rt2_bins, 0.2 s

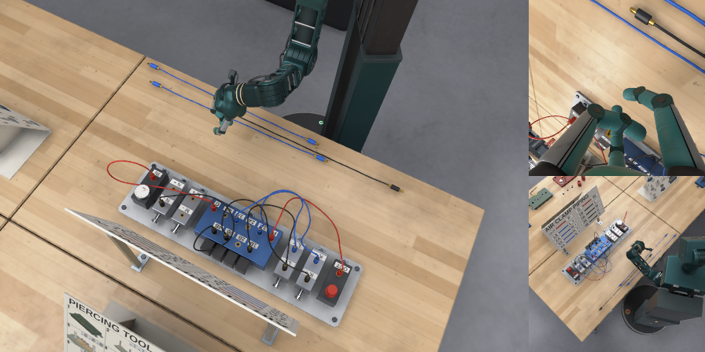R 356 233 98, 41 2 -91, -79 51 -34, 30, tips 0 30 107, 17 10 152, -17 10 153. Base. Camera 272 968 1233, -4 -44 -90, -100 4 2

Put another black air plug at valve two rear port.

0 118 93 110 96 108 131 203 128 128 128 128 128 128 128 128 128 128 128 128
